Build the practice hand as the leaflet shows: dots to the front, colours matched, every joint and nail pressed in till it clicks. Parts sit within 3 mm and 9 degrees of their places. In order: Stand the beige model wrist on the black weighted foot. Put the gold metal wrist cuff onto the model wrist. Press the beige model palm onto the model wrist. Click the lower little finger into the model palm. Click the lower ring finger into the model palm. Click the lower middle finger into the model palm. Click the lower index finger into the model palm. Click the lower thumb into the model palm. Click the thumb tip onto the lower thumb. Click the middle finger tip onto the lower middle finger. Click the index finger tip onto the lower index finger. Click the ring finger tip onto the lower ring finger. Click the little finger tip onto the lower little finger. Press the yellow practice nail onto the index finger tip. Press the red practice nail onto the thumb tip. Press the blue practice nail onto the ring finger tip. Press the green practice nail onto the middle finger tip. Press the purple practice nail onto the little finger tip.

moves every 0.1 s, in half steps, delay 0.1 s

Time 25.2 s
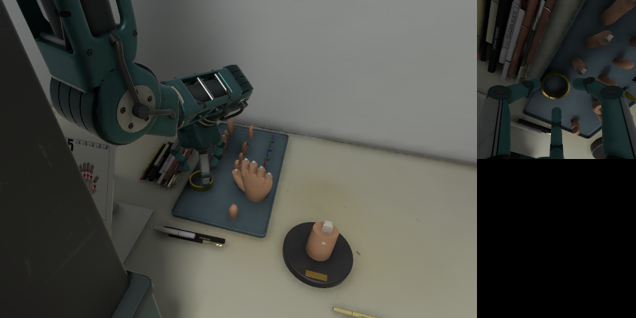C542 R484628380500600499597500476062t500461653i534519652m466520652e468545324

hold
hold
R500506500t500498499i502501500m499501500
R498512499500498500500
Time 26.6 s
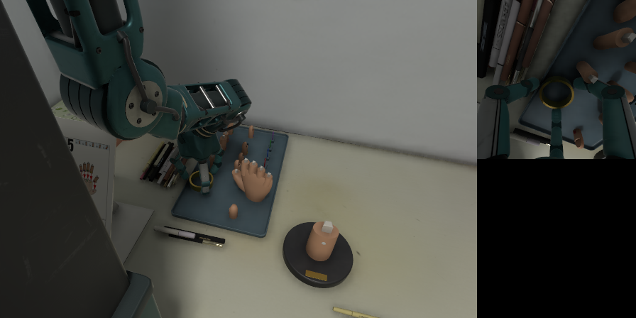C542 R483634380500600500597500477065t500459653i535520652m465520652e469545327

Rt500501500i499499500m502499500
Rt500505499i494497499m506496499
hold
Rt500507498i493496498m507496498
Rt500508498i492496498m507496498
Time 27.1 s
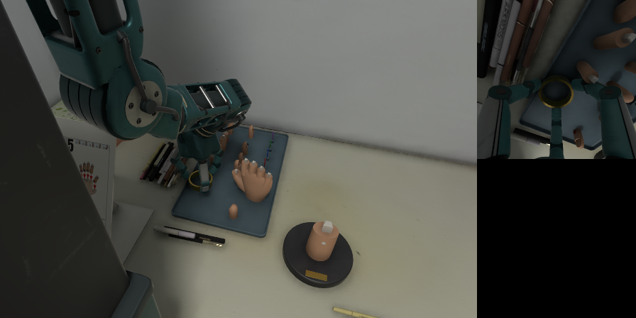C542 R483634380499600500597501477055t500463652i531518652m470517652e469545327

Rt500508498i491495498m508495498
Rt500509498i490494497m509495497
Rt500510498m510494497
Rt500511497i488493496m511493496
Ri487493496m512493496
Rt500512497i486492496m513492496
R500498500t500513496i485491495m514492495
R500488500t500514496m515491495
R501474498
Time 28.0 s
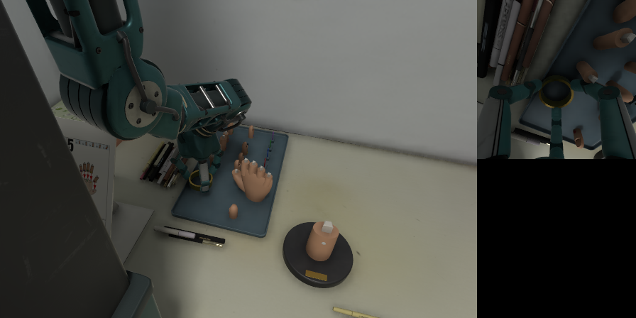C542 R483634380499600500597501477053t500464652i530517652m471517652e469545327

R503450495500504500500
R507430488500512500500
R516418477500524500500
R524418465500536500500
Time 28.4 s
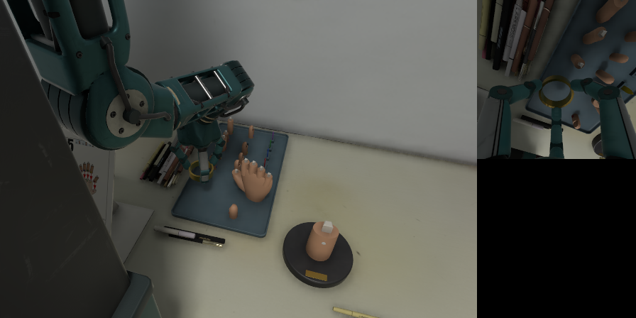C542 R484622378500600500596501471053t500464652i530517652m471517652e466545322

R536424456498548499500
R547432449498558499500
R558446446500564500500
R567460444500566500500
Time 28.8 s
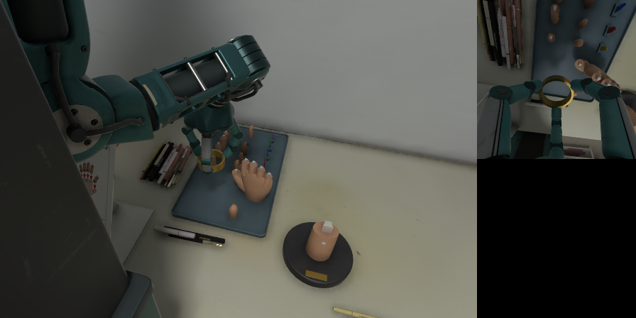C542 R492607369500600501580501440053t500464652i530517652m471517652e458544315

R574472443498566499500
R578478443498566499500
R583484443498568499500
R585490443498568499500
